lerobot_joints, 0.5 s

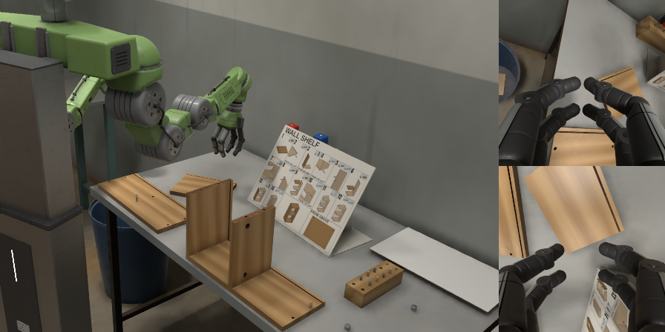R joints -3 35 54 13 61 -144 76, 613 -157 166, -16 6 -98, 95 -27 -17, 39, tips 18 -28 147, 18 28 147, -18 28 147, -18 -28 147. L joints 16 -9 77 45 74 -112 113, 613 195 194, 44 -50 -75, -21 -87 46, 3, tips 18 9 147, 18 -9 146, -18 -9 147, -18 9 146. Torso joints 667. Base. Camera -932 -1029 909, 82 41 -41, 47 -88 5
{"right_j1.pos": -2.5, "right_j2.pos": 35.1, "right_j3.pos": 54.0, "right_j4.pos": 12.5, "right_j5.pos": 60.8, "right_j6.pos": -143.7, "right_j7.pos": 76.0, "right_grip.pos": 31, "right_thumb_x.pos": 18.0, "right_thumb_y.pos": -27.6, "right_thumb_z.pos": 147.1, "right_index_x.pos": 18.4, "right_index_y.pos": 27.7, "right_index_z.pos": 146.8, "right_middle_x.pos": -18.4, "right_middle_y.pos": 28.4, "right_middle_z.pos": 146.7, "right_ring_x.pos": -18.4, "right_ring_y.pos": -28.4, "right_ring_z.pos": 146.5, "left_j1.pos": 16.2, "left_j2.pos": -9.3, "left_j3.pos": 77.1, "left_j4.pos": 45.2, "left_j5.pos": 73.5, "left_j6.pos": -111.8, "left_j7.pos": 113.3, "left_grip.pos": 2, "left_thumb_x.pos": 18.2, "left_thumb_y.pos": 9.4, "left_thumb_z.pos": 146.6, "left_index_x.pos": 18.4, "left_index_y.pos": -9.3, "left_index_z.pos": 146.3, "left_middle_x.pos": -18.4, "left_middle_y.pos": -9.4, "left_middle_z.pos": 146.7, "left_ring_x.pos": -18.4, "left_ring_y.pos": 8.9, "left_ring_z.pos": 146.4, "t1.pos": 667.1, "forward.pos": 0.0, "left.pos": 0.0, "turn_left.pos": 0.0}

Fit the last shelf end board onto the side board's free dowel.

{"right_j1.pos": -0.3, "right_j2.pos": 37.9, "right_j3.pos": 49.8, "right_j4.pos": 9.1, "right_j5.pos": 61.6, "right_j6.pos": -137.0, "right_j7.pos": 82.9, "right_grip.pos": 31, "right_thumb_x.pos": 18.0, "right_thumb_y.pos": -27.7, "right_thumb_z.pos": 147.0, "right_index_x.pos": 18.4, "right_index_y.pos": 27.8, "right_index_z.pos": 146.7, "right_middle_x.pos": -18.4, "right_middle_y.pos": 28.5, "right_middle_z.pos": 146.6, "right_ring_x.pos": -18.4, "right_ring_y.pos": -28.5, "right_ring_z.pos": 146.5, "left_j1.pos": 8.3, "left_j2.pos": -5.2, "left_j3.pos": 71.6, "left_j4.pos": 36.3, "left_j5.pos": 72.4, "left_j6.pos": -107.2, "left_j7.pos": 121.3, "left_grip.pos": 2, "left_thumb_x.pos": 18.2, "left_thumb_y.pos": 9.3, "left_thumb_z.pos": 146.7, "left_index_x.pos": 18.4, "left_index_y.pos": -9.4, "left_index_z.pos": 146.4, "left_middle_x.pos": -18.4, "left_middle_y.pos": -8.8, "left_middle_z.pos": 146.5, "left_ring_x.pos": -18.4, "left_ring_y.pos": 9.2, "left_ring_z.pos": 146.5, "t1.pos": 667.3, "forward.pos": 0.0, "left.pos": 0.0, "turn_left.pos": 0.0}
